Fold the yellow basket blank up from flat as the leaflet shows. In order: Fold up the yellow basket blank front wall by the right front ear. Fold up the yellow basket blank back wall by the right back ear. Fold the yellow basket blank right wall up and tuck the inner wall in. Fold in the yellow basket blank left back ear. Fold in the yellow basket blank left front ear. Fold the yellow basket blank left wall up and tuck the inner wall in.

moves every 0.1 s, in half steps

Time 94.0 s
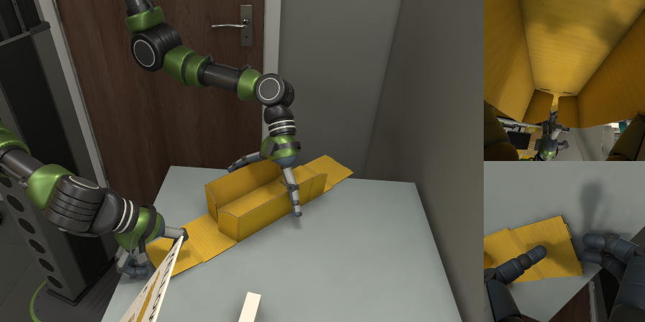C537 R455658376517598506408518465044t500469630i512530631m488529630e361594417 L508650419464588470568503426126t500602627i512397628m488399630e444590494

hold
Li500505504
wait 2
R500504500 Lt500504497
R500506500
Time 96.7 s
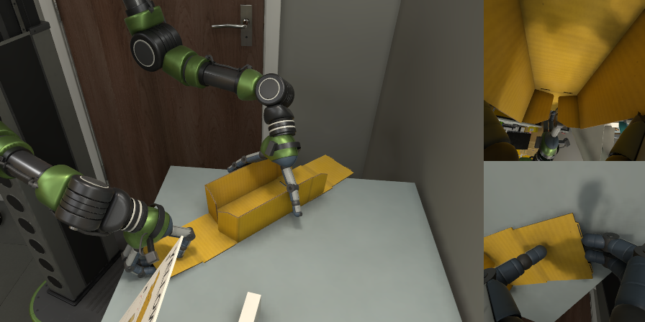C537 R457660378516599506408517464045t500469630i512530631m488532631e362594416 L508650419464588470568503426126t500603626i512397628m488399630e444590494

Rm500496500 Lt500501499
Rm500497500 Li500503503
Rm500497500
hold
Rm500497500
R505496504502502496500 Li500505504
R506488506503502493500m500497499
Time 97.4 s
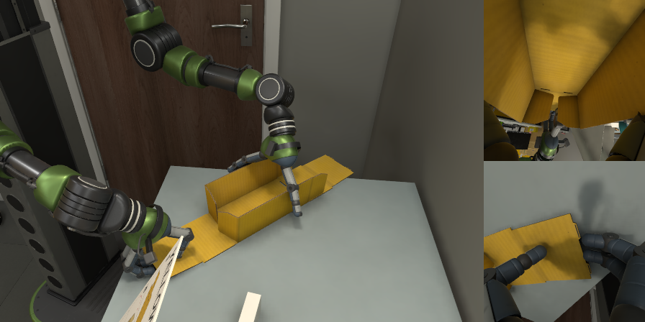C537 R457659378517598506408518464044t500469630i512529631m488531631e361594416 L508650419464588470568503426126t500603626i512397628m488399630e444590494

R507478507504500488500m500496499 Li500505504
R507470507503498483500i500501500
R506464508503496476500m500494499
R507458510503494469500
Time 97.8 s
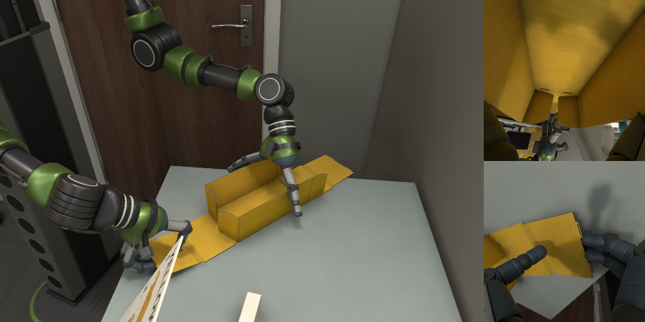C537 R458655379525596508411527464045t500469630i512530631m488533631e359594418 L508650419464588470568503426126t500603626i512399630m488399630e444590494

R509452513503492465500m500492498 Li500502502
R513448516504490462500
R515446516501490461500 Lt500500499i500501502
R517446518501492461500 Li500502502
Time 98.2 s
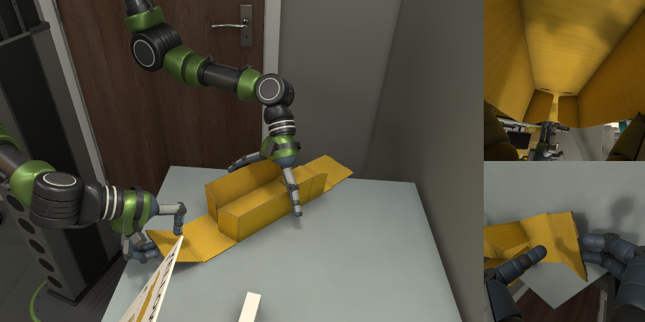C537 R460646381545589512420545460043t500469630i512530631m488528629e356593422 L508650419464588470568503426126t500602627i512397628m488399630e444590494

R518456519500492467500 Lt500501499
R517470518498492475500m500498500 Lt500504497
R517496522496494483500m500500501 Lt500505496
R521522529493494490500 Li500504503
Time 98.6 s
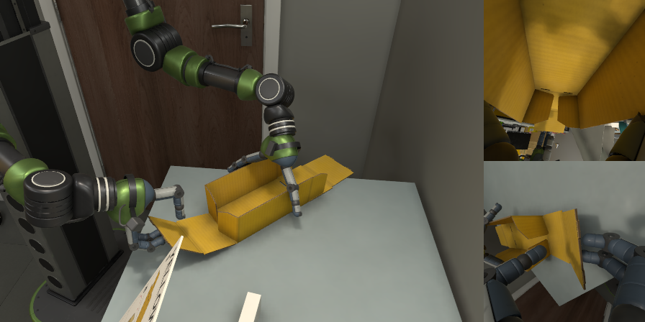C537 R463640384557581513430556456042t500469630i512530631m488526629e354592424 L508650419464588470568503426126t500603627i512397628m488399630e444590494

R531532537493496493500m500501501 Lt500502498
R541528540 Lt500501499
R546502537m500501500
R544472533498500501500m500501500 Li500501501
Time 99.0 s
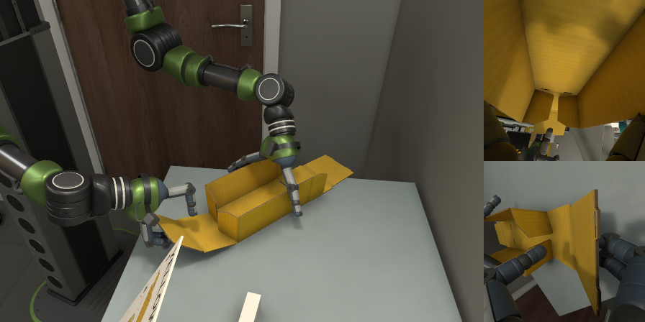C537 R469644390560579511433558453043t500469630i512530631m488529631e353593421 L508650419464588470568503426126t500604626i512400630m488399630e444590494

R545448532 Li500500501
R546436534498500504500
R551436538496498505500 Li500501501
R555438540496500505500
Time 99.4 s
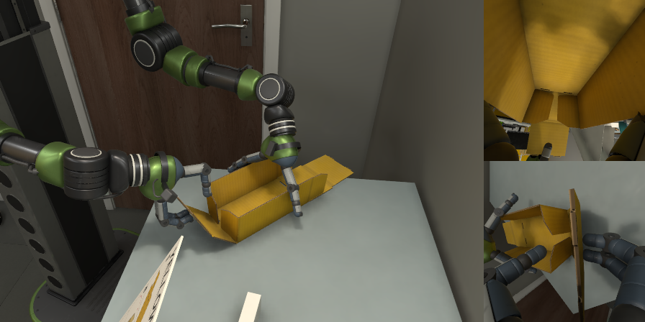C537 R477635396558580510432556452044t500469630i512531631m488530631e354593418 L508650419464588470568503426126t500604626i512396627m488399630e444590494

R562448543496500505500 Lt500500499
R567460547496500505500 Lt500500499
R571476549496500508500 Lt500501499i500502502
R573492552492500510500
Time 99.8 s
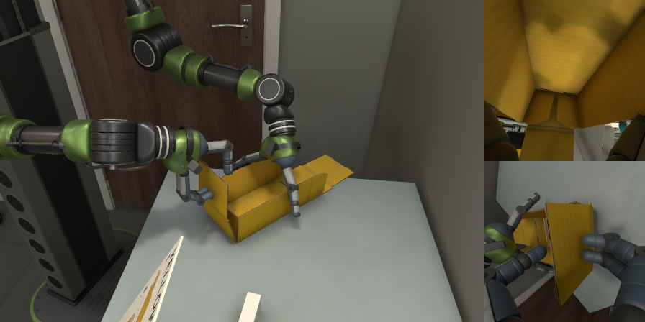C537 R486628403556582509431552451044t500469630i512531631m488530631e361594413 L508650419464588470568503426126t500600629i512398629m488399630e444590494

R569512550490500514500 Lt500505496
R562530547486500519500m500499499
R550540536485500522500
R534542526486500519500
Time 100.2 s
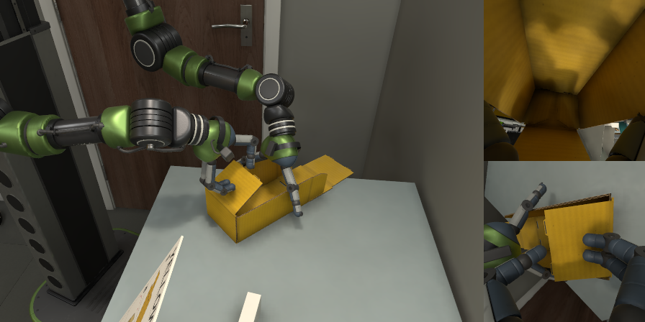C537 R498631411547588502426541447044t500469630i512531631m488530630e374595410 L508650419464588470568503426126t500605625i512397628m488399630e444590494

R513528508492500513500
R490506492498500504500m500499501
R465478475504500492500 Lt500499501i500503503
R445458460511500483500
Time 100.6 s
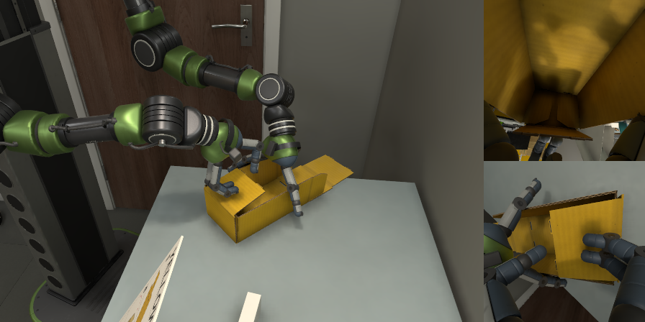C537 R498633411543590499424536446043t500469630i512531631m488528630e375595410 L508650419464588470568503426126t500605625i512397628m488399630e444590494

R422456444516500480500
R404464431519498478500m500502502 Lt500498501
R393476422519498478500 Li500505505
R388486418517498479500m500502501 Lt500499501
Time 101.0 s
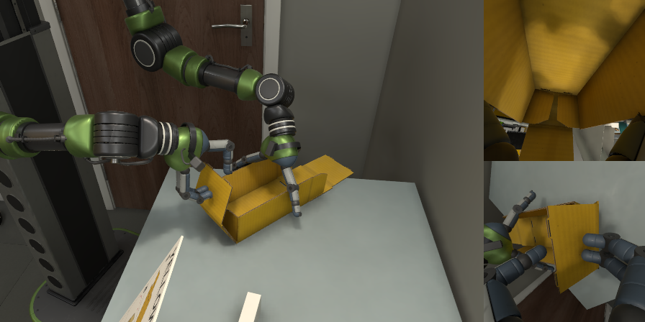C537 R483627401553584509429550450044t500469630i512531631m488529631e360594414 L508650419464588470568503426126t500601628i512395627m488399630e444590494

R392496416514498486500m500501500 Li500506505
R397506417509498492500 Lt500503498i500508507
R414520425506498498500m500500499 Li500509507
R433536439504498499500
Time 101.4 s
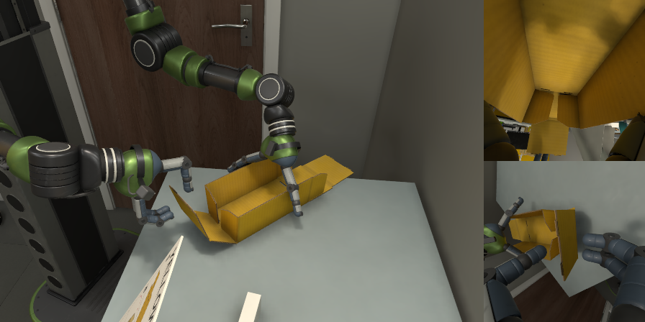C537 R466627387558580515433558452044t500469630i512531631m488530631e354593423 L508650419464588470568503426126t500605625i512398628m488399630e444590494

R458558458 Lt500498502
R479578475 Lt500497503
R494580487 Lt500496504
R498572494 Lt500496504i500502502
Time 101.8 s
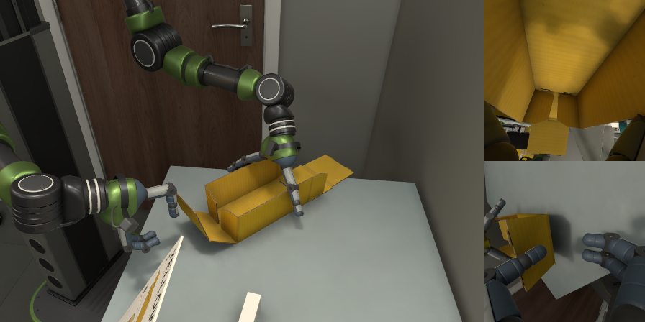C537 R461639381558579517434558453044t500469630i512531631m488530631e356593424 L508650419464588470568503426126t500605625i512401630m488399630e444590494

R501546497 Lt500495504i500501502
Li500501501
Lt500496503i500502502
R501502502
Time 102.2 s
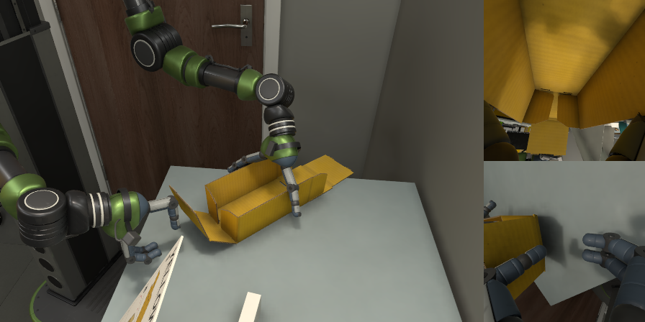C537 R460645381558580516434558453044t500469630i512531631m488530631e357593424 L508650419464588470568503426126t500600629i512398629m488399630e444590494

hold
Lt500501500
Lt500501499
R503500501 Lt500501500
R514498507499502496500 Lt500499501
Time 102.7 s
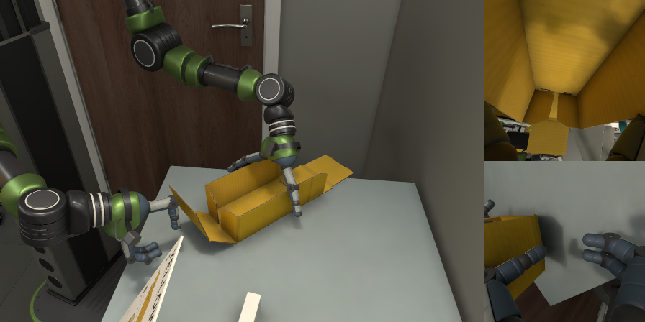C537 R461645381558580516434558453044t500469630i512531631m488530631e357593424 L508650419464588470568503426126t500604626i512398629m488399630e444590494

R534498516501504490500 L493518504t500499501
R556496530501508483500 Lt500497502
R574494540502508477500
R580492548508504476500 L493518504
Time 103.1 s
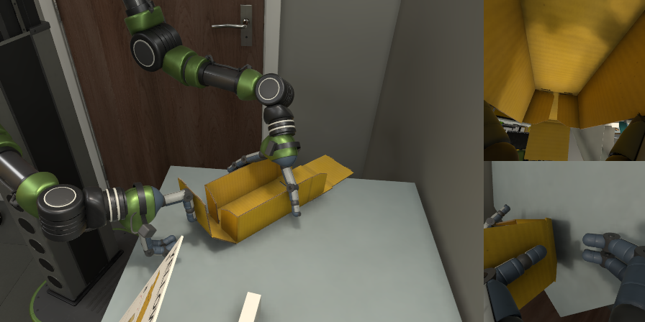C537 R470644386567573514438565456044t500469630i512531631m488530631e356593422 L508650419464588470568503426126t500601628i512398629m488399630e444590494

R579488551515500478500
R575488551515496483500 L493518504i500502502
R571488549512498490500 L493518504t500502498
R564496546503498501500 L493512504
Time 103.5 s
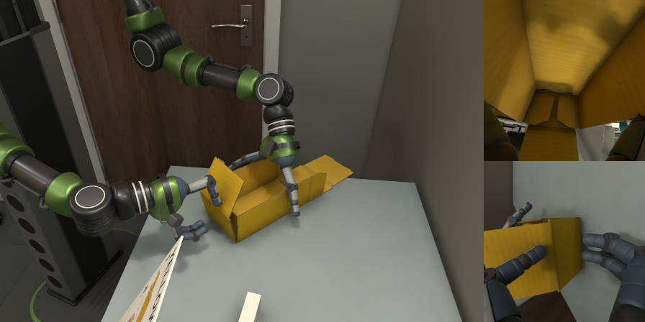C537 R483642395573565521445574460044t500469630i512531631m488530631e360594416 L508650420464588470568503426126t500600629i512397628m488399630e444590494

R556502542492500510500 L492504503t500503498
R545510535483502521500 L492502503t500504497i500503503
R534516526474502527500 Lt500503497
R521520517469504530500 Lt500501499
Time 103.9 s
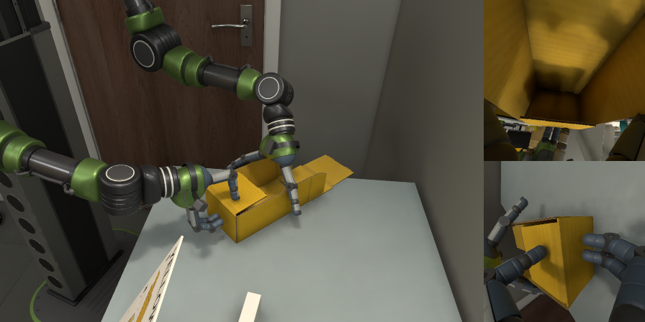C537 R491644400564576513436562454044t500469629i512531631m488530631e363595413 L508649420463588470568503426126t500603627i512397628m488399630e443590495

R512520511467506529500t500499500
R507522507465508528500
R503524505463508527500 Lt500501499
R504524502462506525500 Li500503503
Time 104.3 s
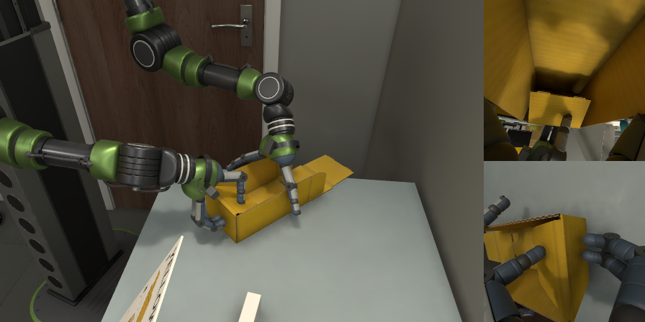C537 R492648401551586494426540446045t500468629i512531631m488530631e366595411 L507649420463588470567503426126t500604626i512398629m488399630e443590495

R504524502462506525500
R503524501461504524500t500501501
R501524502461504524500 Li500504503
R500522500464504521500
